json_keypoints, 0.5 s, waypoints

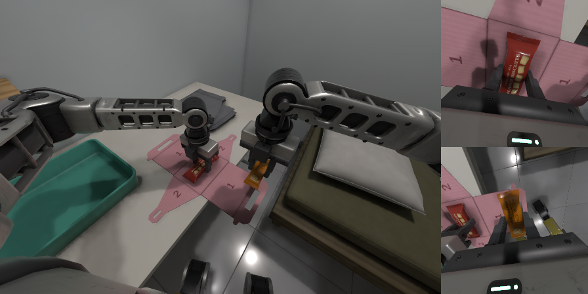R 370 -38 108, 0 0 -100, -38 -93 0, 35. L 416 140 17, 0 0 -100, -41 -91 0, 45. Base. Head 11 46. Camera 119 16 431, 68 14 -72, 20 -98 0
{"right": {"points": [369.7, -38.3, 227.6, 380.2, -13.1, 107.7, 359.7, -63.6, 107.6]}, "left": {"points": [416.2, 140.3, 136.7, 403.2, 110.8, 16.6, 429.6, 169.9, 16.7]}, "base": [0.0, 0.0, 0.000], "head": [0.199, 0.799]}

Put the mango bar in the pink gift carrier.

{"right": {"points": [369.7, -38.3, 227.6, 379.4, -15.2, 107.7, 360.6, -61.5, 107.6]}, "left": {"points": [416.1, 140.5, 136.5, 400.1, 104.3, 16.4, 432.6, 177.0, 16.6]}, "base": [-0.1, 0.0, 0.000]}
